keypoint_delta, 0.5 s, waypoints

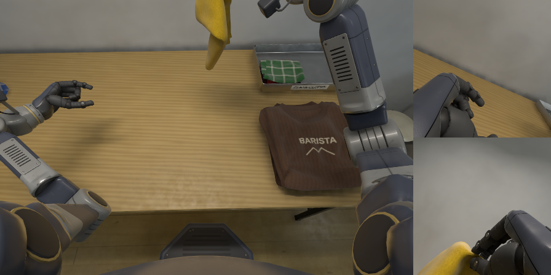R 47 208 537, -50 61 62, -39 -79 47, 1, tips 17 36 124, 22 52 126, 5 51 127, -13 47 122, -27 49 109. L -364 477 423, 89 35 29, 29 5 -95, 29, tips 15 -16 125, 15 -78 126, 7 -43 74, -10 -40 66, -21 -39 59. Base. Head 0 60. Camera 1480, 0 87 49, 100 0 0

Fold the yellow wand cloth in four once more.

R449514487468503464467511456t504538480i496474487m500484491l499501500 L500500500t500500500i500500500m500500499r500500500l499500500 E500500
